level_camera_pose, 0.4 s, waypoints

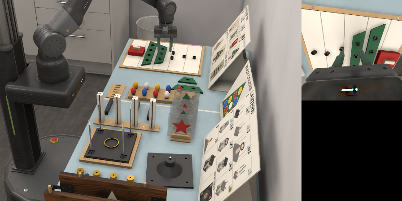R 93 975 1854, 0 100 -1, -100 0 -2, 48. Base. Camera 1041, 1 57 82, 100 -2 0
R523744713500600499400500498048 B500500500

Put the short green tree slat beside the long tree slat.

R533743689500600499413499450051
